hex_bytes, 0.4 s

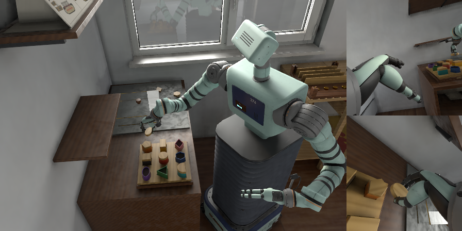R -181 878 957, 0 100 1, -94 0 34, 31, tips 14 17 104, 20 61 105, 5 61 105. L 256 842 541, -62 62 48, 78 53 33, 81, tips 13 10 103, 18 -89 104, 3 -90 105. Base. Camera 1005, -4 63 78, 100 6 0

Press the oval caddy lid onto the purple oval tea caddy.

D4D64A83B8027F15ABCCA800800800800800800800800800800800800800800800000800800800800800800800800800800800800
